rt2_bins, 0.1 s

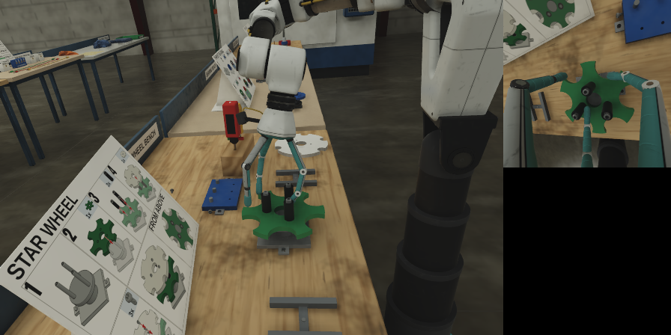R 380 34 97, 19 24 -95, -57 -76 -31, 91, tips 0 -52 199, 45 26 199, -45 26 199. Base. Camera 265 684 515, 19 -87 -45, -98 -17 -9

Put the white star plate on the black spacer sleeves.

0 128 128 128 128 128 128 79 128 124 128 132 130 128 124 130 128 128 128 128
